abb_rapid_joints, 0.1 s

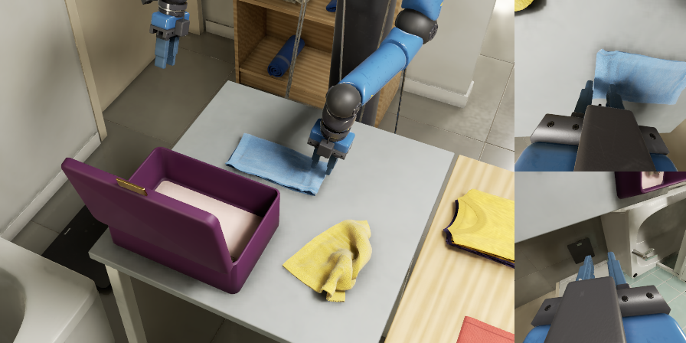R joints 18 -7 127 7 -98 -106, 437 -305 212, 38 0 -93, 93 0 38, 28. L joints -8 -1 95 8 -92 13, 425 135 56, 1 -14 -99, 7 -99 14, 28. Torso joints 774. Base. Camera 1448 541 1225, -58 -34 -74, -50 87 0
T_ROB_R: MoveAbsJ [18.1,-7.1,126.7,6.7,-98.2,-105.9], vmax, fine, tool0;
T_ROB_R: g_MoveTo 28.2;
T_ROB_L: MoveAbsJ [-8.1,-1.5,94.9,8.1,-91.9,12.6], vmax, fine, tool0;
T_ROB_L: g_MoveTo 28.1;
Set_torso [774.2];
Set_base [0.0,0.0,0.0];

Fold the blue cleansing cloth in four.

T_ROB_R: MoveAbsJ [18.1,-7.0,126.6,6.7,-98.2,-105.9], vmax, fine, tool0;
T_ROB_L: MoveAbsJ [-8.1,-1.2,92.8,8.0,-89.9,13.4], vmax, fine, tool0;
Set_base [0.1,0.0,0.0];
